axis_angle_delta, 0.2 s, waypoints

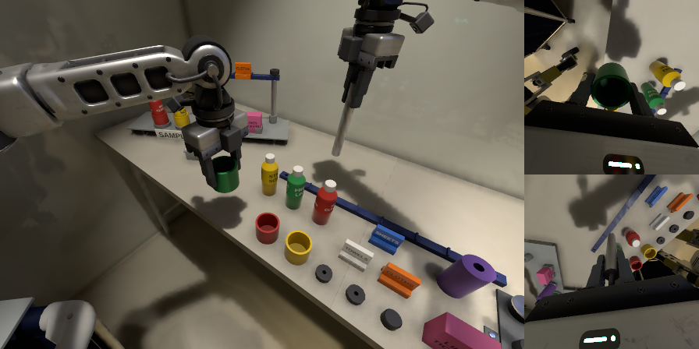R 562 -192 306, -1 0 -100, -97 -26 1, 21. L 452 79 195, 0 0 -100, 77 -64 0, 59. Base. Head 0 42. Camera 124 0 484, 74 0 -67, 0 -100 0

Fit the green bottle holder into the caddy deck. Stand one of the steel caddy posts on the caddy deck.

right position: -0.1 0.0 0.1; rotation: 0.29 -0.95 -0.08 0.1; gripper: 0.0
left position: 0.0 0.0 0.0; gripper: 4.9
base: 0.0 0.0 7.0
